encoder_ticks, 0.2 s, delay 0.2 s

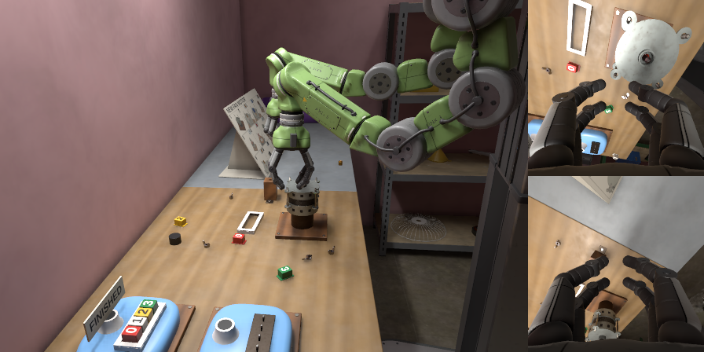R joints 5 -8 73 40 131 133 -91, 530 -238 174, 0 0 -100, -80 -60 0, 19, tips 19 -17 146, 18 18 146, -18 18 147, -18 -18 147. L joints -24 -14 51 79 102 162 150, 433 64 164, 2 10 -100, -94 -34 -5, 31, tips 18 25 145, 18 -23 148, -18 -23 146, -18 22 146. Torso joints 800. Base. Camera 214 987 563, 28 -89 -37, -96 -28 -4
2106,1961,2875,2507,3539,3563,1012,19,19,-17,146,18,18,146,-18,18,147,-18,-18,147,1771,1889,2633,2947,3205,3887,3749,31,18,25,145,18,-23,148,-18,-23,146,-18,22,146,800,0,0,2048

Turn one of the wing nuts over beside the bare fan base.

2106,1962,2873,2507,3539,3562,1013,19,19,-18,146,18,19,146,-18,18,147,-18,-18,147,1829,1776,2613,3052,3393,3718,3503,36,18,26,146,18,-26,147,-18,-26,147,-18,26,146,800,0,0,2048
